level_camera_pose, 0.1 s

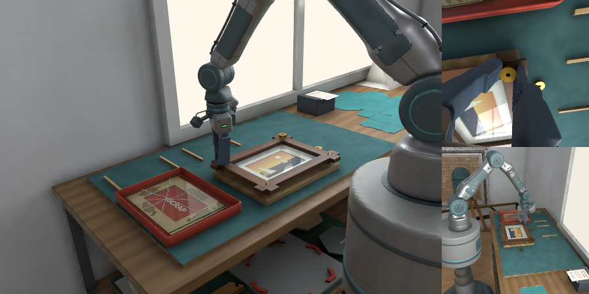R -28 486 1030, -1 100 6, -25 -6 97, 23. Base. Camera 557, -2 40 91, 100 6 0
R493622508499600506475494597023 B500500500

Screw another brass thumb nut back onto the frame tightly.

R494622508503600506523494597033
